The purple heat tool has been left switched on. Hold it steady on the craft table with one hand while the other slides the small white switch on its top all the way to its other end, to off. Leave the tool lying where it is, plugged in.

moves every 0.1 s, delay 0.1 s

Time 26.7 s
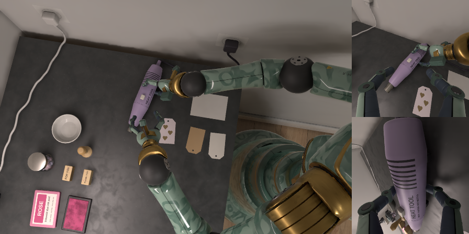C579 R479730311430570513565570470035t500477596i500523596e571685307 L479703286482557580598500522044t500528596i500473597e520703204

hold
Rt500535480i500455466
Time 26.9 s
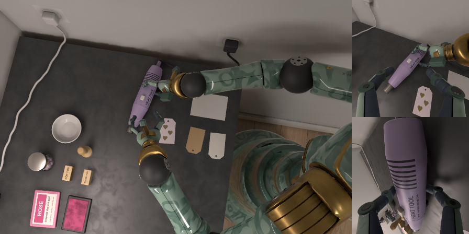C579 R479730311430570513565570470035t500477596i500523596e571685307 L478703286482557580598500522044t500528596i500473597e520703204

R503499499t500519494i500472490
R503498499t500499500i500500501
R504497499t500498500i500502500
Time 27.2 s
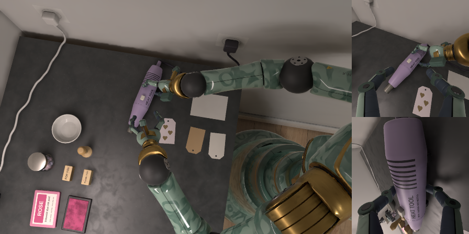C579 R479730311430570513565570470035t500477596i500523596e571685307 L478703286482557580598500522044t500528596i500473597e520703204

R504495498t500496500i500504500
R506493497t500489500i500511499
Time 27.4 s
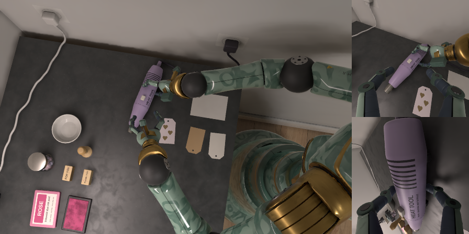C579 R480730311430570513565570470039t500475596i500525597e572685307 L478703286482557580598500522044t500528596i500473597e520703204

R509490496t500487501i500512500
R510484491t500491500i500509500
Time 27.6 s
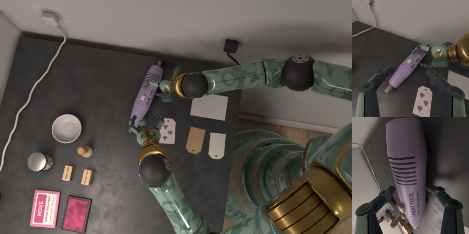C579 R481729310430570513565570470045t500472596i500528597e573686309 L479703286482557580598500522044t500528596i500473597e520703204

R509477485t500496500
R505473480e498490508
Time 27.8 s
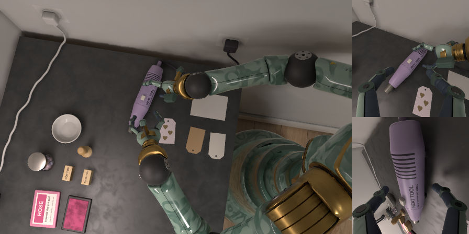C579 R482726309430570513565570470061t500464596i500536597e575686311 L479703286482557580598500522044t500528596i500473597e520703204

R501473477e492485504
R499477478
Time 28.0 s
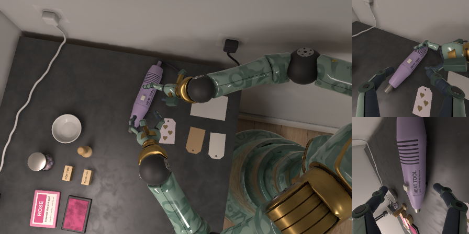C579 R483720305430570513565570470063t500463596i500537597e575685313 L479703286482557580598500522044t500528596i500473597e520703204

R499483483
R500490491e494492499
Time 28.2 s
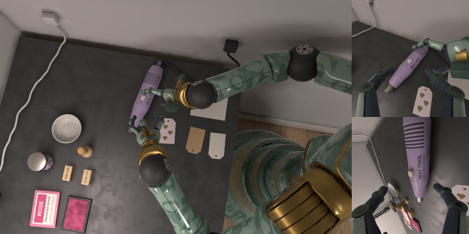C579 R483715299430570513565570470063t500463596i500537597e573682313 L478703286482557580598500522044t500528596i500473597e520703204

Re496494500
R501498500
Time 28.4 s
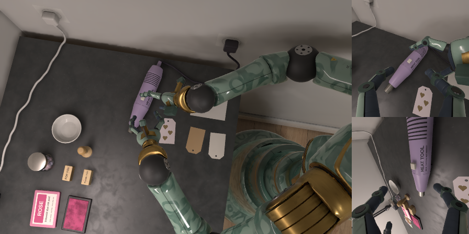C579 R482713298430570513565570470063t500463596i500537597e572680313 L479703286482557580598500522044t500528596i500473597e520703204

hold
hold
